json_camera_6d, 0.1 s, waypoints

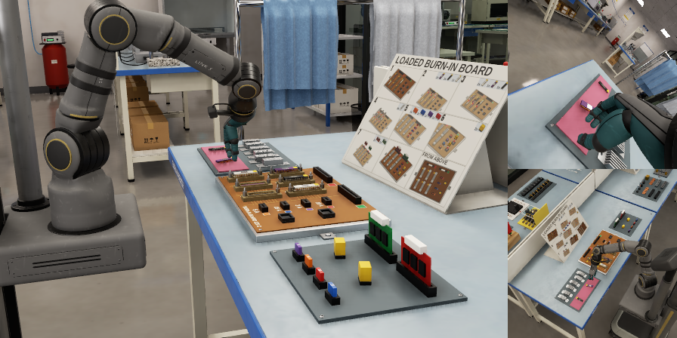R -50 -34 1430, 3 96 26, -25 -25 94, 21, tips 13 22 105, 18 56 106, 4 56 106. Base. Camera 1185, -3 -96 -26
{"arm": {"position": [-0.050, -0.034, 1.430], "rotation": [-0.967, 0.092, -0.236, -0.252, -0.248, 0.935], "gripper": 0.021, "thumb": [0.013, 0.022, 0.105], "index": [0.018, 0.056, 0.106], "middle": [0.004, 0.056, 0.106]}, "base": [0.000, 0.000, 0.000]}

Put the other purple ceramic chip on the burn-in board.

{"arm": {"position": [-0.065, -0.050, 1.467], "rotation": [-0.876, 0.150, -0.458, -0.481, -0.216, 0.850], "gripper": 0.022, "thumb": [0.013, 0.022, 0.105], "index": [0.017, 0.056, 0.106], "middle": [0.004, 0.056, 0.106]}, "base": [0.001, 0.000, 0.000]}
